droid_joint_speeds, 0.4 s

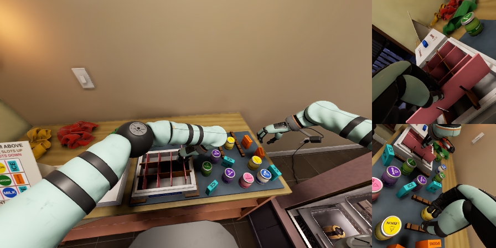R joints 25 89 -31 95 142 -71 -44, 414 -408 201, 0 0 -100, 42 91 0, 16, tips 13 25 104, 17 54 105, 4 54 105. L joints 93 -5 -100 56 148 -141 -135, 400 -35 124, -3 13 -99, 4 -99 -13, 0, tips 13 -35 103, 18 -44 105, 6 -45 104. Torso joints 331. Base. Camera 100 -12 646, 72 -8 -69, -10 -99 0

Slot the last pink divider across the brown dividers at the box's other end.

[0.00, 0.00, 0.00, 0.00, 0.00, 0.00, 0.00, 0.79, 0.000, 0.000, 0.000, 0.000, 0.000, 0.000, 0.000, 0.000, 0.000, -0.05, -0.01, -0.01, 0.02, -0.10, 0.05, 0.03, 1.00, 0.000, 0.000, 0.000, 0.000, 0.000, 0.000, 0.000, 0.000, 0.000, 0.000, 0.000, 0.000, 0.000]
